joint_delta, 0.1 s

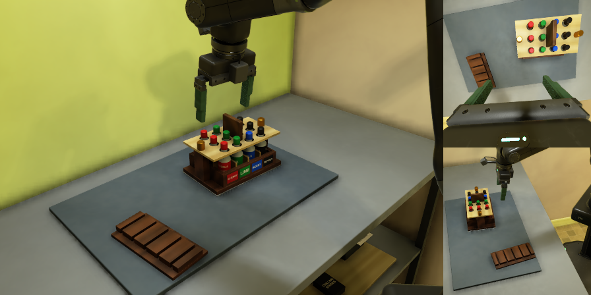R joints 37 33 72 -1 67 10, 467 -390 265, 10 -10 -99, -72 -70 0, 110. Torso joints 507. Base. Camera 396 431 621, 8 -87 -48, -100 -8 -2

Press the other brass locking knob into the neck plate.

done
